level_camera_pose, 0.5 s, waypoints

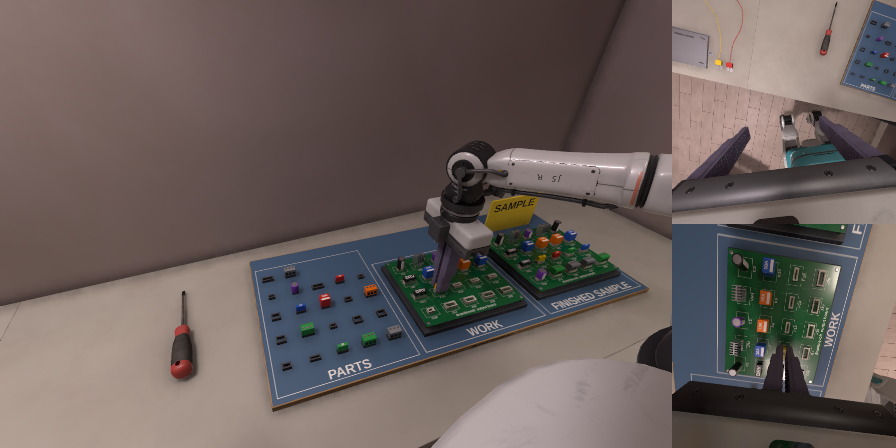R 211 468 476, -1 100 1, 31 1 -95, 5. L -285 130 31, 0 100 0, 74 0 67, 128. Base. Head -42 34. Camera 526, 0 56 83, 100 0 0
R553617369499600501531501405005 L429532258500600500574500567128 B500500500 E500500

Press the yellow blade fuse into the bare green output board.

R552623369500600500531500405000
